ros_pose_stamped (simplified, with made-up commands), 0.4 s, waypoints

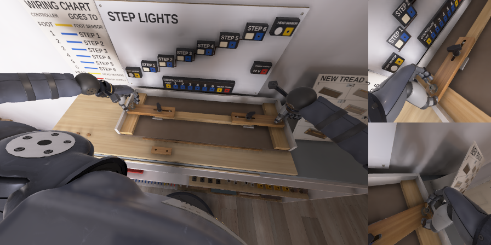R 635 -206 967, 0 -1 -100, 85 -53 0, 44, tips 15 17 124, 24 76 125, 6 77 125, -10 40 65, -21 39 58. L 397 457 967, 0 0 -100, -99 12 0, 44, tips 15 -17 125, 24 -76 126, 6 -76 125, -10 -40 66, -21 -39 59. Base. Head 26 56. Camera 114 32 1469, 50 25 -83, 44 -90 0
right_pose: {position: {x: 0.6355, y: -0.2058, z: 0.9671}, orientation: {x: 0.873, y: 0.487, z: -0.003, w: 0.002}}
right_gripper: {position: 0.0441}
right_thumb: {thumb_x: 0.0149, thumb_y: 0.0173, thumb_z: 0.1241}
right_index: {index_x: 0.0239, index_y: 0.0762, index_z: 0.1254}
right_middle: {middle_x: 0.0062, middle_y: 0.0765, middle_z: 0.1251}
right_ring: {ring_x: -0.0098, ring_y: 0.0403, ring_z: 0.0650}
right_little: {little_x: -0.0214, little_y: 0.0393, little_z: 0.0583}
left_pose: {position: {x: 0.3974, y: 0.4570, z: 0.9671}, orientation: {x: 0.664, y: -0.748, z: -0.002, w: 0.001}}
left_gripper: {position: 0.0439}
left_thumb: {thumb_x: 0.0147, thumb_y: -0.0174, thumb_z: 0.1246}
left_index: {index_x: 0.0241, index_y: -0.0762, index_z: 0.1255}
left_middle: {middle_x: 0.0060, middle_y: -0.0763, middle_z: 0.1255}
left_ring: {ring_x: -0.0098, ring_y: -0.0401, ring_z: 0.0662}
left_little: {little_x: -0.0210, little_y: -0.0391, little_z: 0.0586}
base: {forward: 0.0000, left: 0.0000, turn_left: 0.000}
head: {pan: 0.455, tilt: 0.977}

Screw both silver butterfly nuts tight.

right_pose: {position: {x: 0.6346, y: -0.2052, z: 0.9659}, orientation: {x: 0.733, y: 0.680, z: 0.000, w: 0.000}}
right_gripper: {position: 0.0444}
right_thumb: {thumb_x: 0.0151, thumb_y: 0.0173, thumb_z: 0.1241}
right_index: {index_x: 0.0237, index_y: 0.0768, index_z: 0.1259}
right_middle: {middle_x: 0.0061, middle_y: 0.0768, middle_z: 0.1252}
right_ring: {ring_x: -0.0099, ring_y: 0.0399, ring_z: 0.0662}
right_little: {little_x: -0.0210, little_y: 0.0391, little_z: 0.0585}
left_pose: {position: {x: 0.3979, y: 0.4574, z: 0.9667}, orientation: {x: 0.829, y: -0.559, z: -0.002, w: 0.003}}
left_gripper: {position: 0.0440}
left_thumb: {thumb_x: 0.0148, thumb_y: -0.0179, thumb_z: 0.1247}
left_index: {index_x: 0.0240, index_y: -0.0763, index_z: 0.1255}
left_middle: {middle_x: 0.0060, middle_y: -0.0768, middle_z: 0.1254}
left_ring: {ring_x: -0.0099, ring_y: -0.0403, ring_z: 0.0654}
left_little: {little_x: -0.0207, little_y: -0.0391, little_z: 0.0589}
base: {forward: -0.0001, left: 0.0000, turn_left: 0.000}
head: {pan: 0.452, tilt: 0.978}
